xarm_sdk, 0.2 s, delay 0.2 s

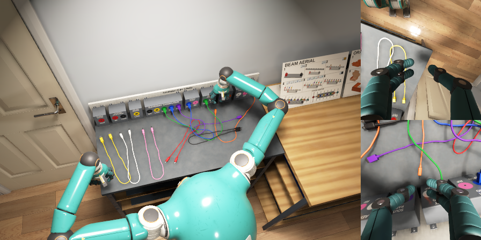R 494 -423 114, 4 2 -100, 47 88 4, 21, tips 0 -20 145, 12 19 147, -12 18 147. L 382 328 147, 1 -1 -100, 0 100 -1, 27, tips 0 23 146, 12 -21 147, -12 -21 147. Base. Camera -161 270 1384, 44 -29 -85, -53 -85 2
right.set_servo_cartesian([494.5, -422.7, 114.2, 177.9, 1.6, 151.9])
right.set_gripper_position(142)
right.move_thumb(0.0, -19.6, 145.5)
right.move_index(11.5, 18.5, 147.0)
right.move_middle(-11.5, 18.5, 146.5)
left.set_servo_cartesian([381.6, 327.5, 147.2, -179.5, 0.3, 179.9])
left.set_gripper_position(179)
left.move_thumb(0.0, 22.6, 145.7)
left.move_index(11.5, -21.1, 146.7)
left.move_middle(-11.5, -21.1, 146.7)
base.move(0.0, 0.0, 0.0)

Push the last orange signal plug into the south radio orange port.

right.set_servo_cartesian([487.4, -419.9, 64.5, 178.0, 0.8, 147.6])
right.set_gripper_position(141)
right.move_thumb(0.0, -19.7, 145.4)
right.move_index(11.5, 18.6, 146.9)
right.move_middle(-11.5, 18.6, 146.5)
left.set_servo_cartesian([381.5, 327.5, 147.2, -179.5, 0.4, 179.9])
left.set_gripper_position(180)
left.move_thumb(0.0, 23.1, 146.0)
left.move_index(11.5, -21.4, 146.8)
left.move_middle(-11.5, -21.4, 146.8)
